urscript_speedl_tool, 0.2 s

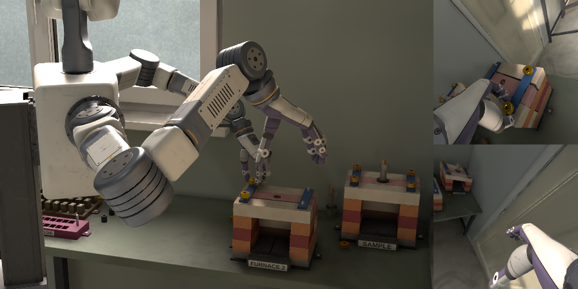R 142 405 1204, 0 100 0, 96 0 27, 96, tips 15 -12 123, 21 106 124, 4 106 125, -13 107 122, -28 104 102. L 114 690 1851, 0 100 1, -68 -1 73, 29, tips 15 -25 124, 24 -69 125, 7 -69 125, -10 -40 65, -22 -39 59. Base. Camera 896, 0 30 95, 100 0 0

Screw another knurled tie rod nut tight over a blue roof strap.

speedl(in_tool([0.000, 0.000, 0.000, 0.00, 0.00, 0.00]), a=5) # right
rq_move(0) # right
set_thumb([0.000, 0.000, 0.000]) # right
set_index([0.000, 0.000, 0.000]) # right
set_middle([0.000, 0.000, 0.000]) # right
set_ring([0.000, 0.000, 0.000]) # right
set_little([0.000, 0.000, 0.000]) # right
speedl(in_tool([0.000, 0.000, -0.002, 0.01, 0.03, -0.93]), a=5) # left
rq_move(178) # left
set_thumb([0.000, 0.000, 0.000]) # left
set_index([0.000, 0.000, 0.000]) # left
set_middle([0.000, 0.000, 0.000]) # left
set_ring([0.000, -0.001, 0.005]) # left
set_little([0.000, 0.000, 0.000]) # left
set_base([0.000, 0.000, 0.00])
